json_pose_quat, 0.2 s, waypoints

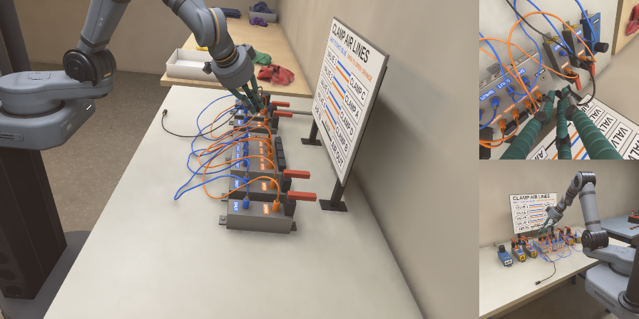R 669 96 981, 46 42 -78, -33 90 29, 17. Base. Camera 602 -795 1362, 3 84 -54, 100 2 10
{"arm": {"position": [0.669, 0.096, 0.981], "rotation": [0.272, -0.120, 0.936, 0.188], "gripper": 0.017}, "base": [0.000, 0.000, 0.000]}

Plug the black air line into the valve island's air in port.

{"arm": {"position": [0.672, 0.101, 0.941], "rotation": [0.298, -0.092, 0.925, 0.215], "gripper": 0.000}}
